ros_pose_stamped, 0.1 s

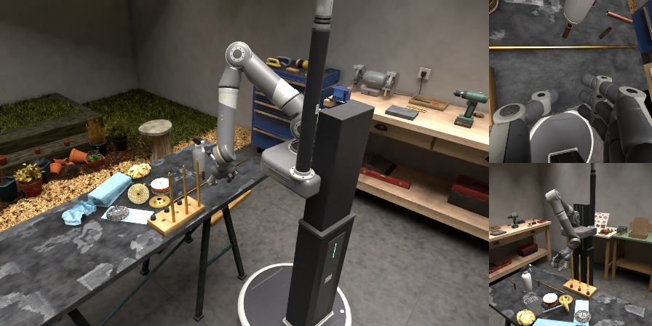R 416 173 111, 50 -29 -81, -4 -95 31, 34, tips 0 -33 176, 30 25 178, 0 25 178, -30 25 178. Base. Camera -718 991 1024, 66 -56 -51, -64 -77 3
pose: {position: {x: 0.4161, y: 0.1730, z: 0.1113}, orientation: {x: 0.952, y: 0.021, z: 0.261, w: 0.159}}
gripper: {position: 0.0340}
thumb: {thumb_x: 0.0000, thumb_y: -0.0327, thumb_z: 0.1762}
index: {index_x: 0.0303, index_y: 0.0253, index_z: 0.1783}
middle: {middle_x: 0.0000, middle_y: 0.0245, middle_z: 0.1784}
ring: {ring_x: -0.0303, ring_y: 0.0253, ring_z: 0.1783}
base: {forward: 0.0000, left: 0.0000, turn_left: 0.000}

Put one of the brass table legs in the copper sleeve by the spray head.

pose: {position: {x: 0.3834, y: 0.2052, z: 0.1108}, orientation: {x: 0.935, y: -0.002, z: 0.314, w: 0.162}}
gripper: {position: 0.0321}
thumb: {thumb_x: 0.0000, thumb_y: -0.0297, thumb_z: 0.1762}
index: {index_x: 0.0303, index_y: 0.0243, index_z: 0.1783}
middle: {middle_x: 0.0000, middle_y: 0.0245, middle_z: 0.1774}
ring: {ring_x: -0.0303, ring_y: 0.0243, ring_z: 0.1783}
base: {forward: 0.0001, left: 0.0000, turn_left: 0.000}
